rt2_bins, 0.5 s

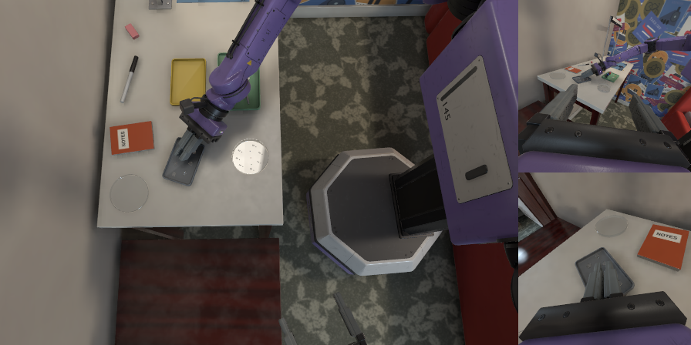R 639 -104 29, 63 57 -52, 67 -74 0, 7. L 391 259 209, 32 -94 -14, -94 -33 4, 94. Camera 473 168 916, -2 -23 -97, -100 8 0

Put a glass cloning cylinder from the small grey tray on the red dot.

0 97 133 151 89 180 112 243 128 128 128 128 128 128 0
